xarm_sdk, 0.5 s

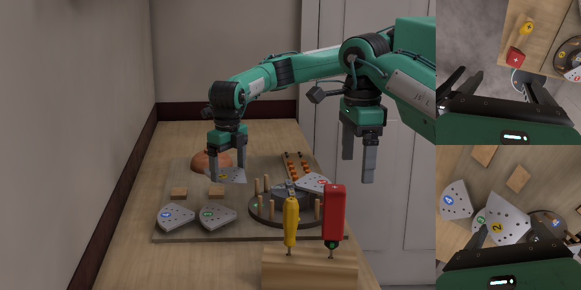R 645 38 123, -1 -2 -100, -72 -69 2, 96. L 430 418 276, 0 0 -100, 0 -100 0, 110. Base. Camera 743 1322 635, -5 -95 -32, -100 6 -2
right.set_servo_cartesian([645.3, 37.7, 122.5, 178.7, -0.6, -46.2])
right.set_gripper_position(739)
left.set_servo_cartesian([429.8, 417.9, 276.4, 179.9, 0.2, 0.0])
left.set_gripper_position(850)
base.move(0.0, 0.0, 0.0)

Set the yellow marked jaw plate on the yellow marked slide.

right.set_servo_cartesian([536.7, 124.1, 129.9, 177.2, -0.4, -9.6])
right.set_gripper_position(657)
left.set_servo_cartesian([429.7, 417.6, 276.6, 179.9, 0.1, 0.0])
base.move(0.0, 0.1, 0.0)
